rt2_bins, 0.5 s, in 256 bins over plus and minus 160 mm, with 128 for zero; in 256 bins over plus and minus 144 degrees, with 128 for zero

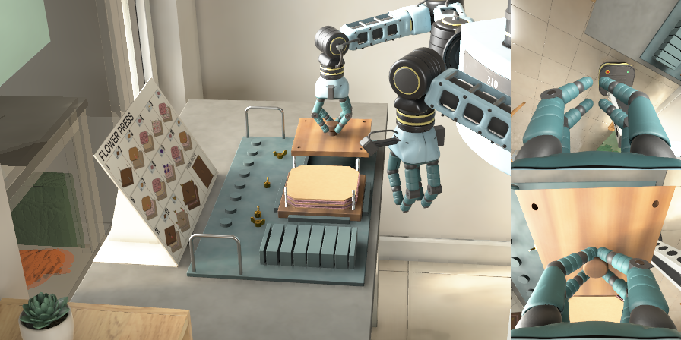R 262 -482 106, 0 0 -100, -90 43 0, 0, tips 20 -4 128, 19 9 129, -19 15 131, -19 -15 131. L 392 259 316, 0 0 -100, 0 -100 0, 8, tips 19 12 131, 19 -12 131, -19 -12 131, -19 12 131. Base. Camera 931 1372 1028, -21 -86 -47, -96 27 -5

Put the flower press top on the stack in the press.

0 177 227 139 128 128 128 254 128 128 128 128 128 128 128 128 128 128 128 128 128 128 128 128 128 128 238 128 128 128 128 128 128 128 128 128 128 128 128 128 128 128
